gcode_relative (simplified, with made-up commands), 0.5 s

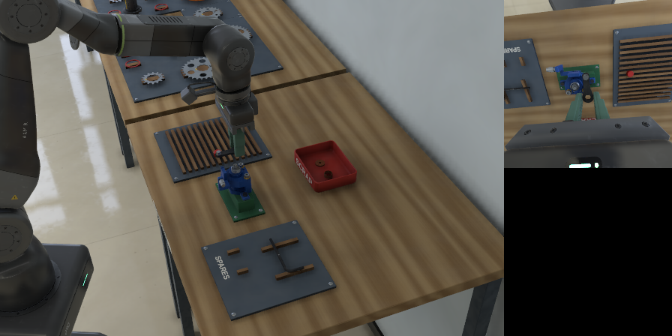R 503 218 116, 0 1 -100, -41 91 1, 20. Base. Camera 662 -853 941, -9 77 -63, 100 8 -5

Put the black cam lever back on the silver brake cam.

G91 G1 X-2.5 Y-24.2 Z-6.0 A-0.2 B0.0 C0.0 S0.0
